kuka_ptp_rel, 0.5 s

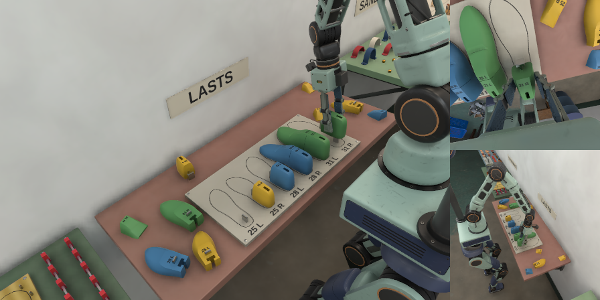R joints 11 30 -17 122 4 40 -31, 328 -178 86, -22 0 -97, 0 -100 0, 48. Torso joints 376. Base. Camera -107 616 724, 60 -48 -64, -68 -73 -10

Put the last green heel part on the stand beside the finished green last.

PTP_REL {A1 -0.14, A2 0.65, A3 0.13, A4 0.59, A5 -0.17, A6 -1.65, A7 -0.06}
GRIP(34.3)
